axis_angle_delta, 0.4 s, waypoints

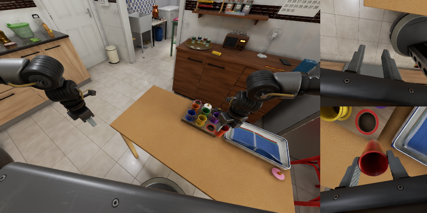R 459 -275 124, 0 0 -100, 30 -95 0, 50. L 366 405 166, 0 -1 -100, -49 -87 1, 34. Base. Camera 127 13 633, 64 10 -76, 15 -99 0

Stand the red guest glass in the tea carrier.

right position: -0.1 -0.2 0.0; rotation: 0.87 -0.30 -0.40 0.1; gripper: 4.4
left position: 0.1 -0.1 0.1; rotation: 0.62 0.78 -0.08 0.1
base: 0.0 0.0 3.7
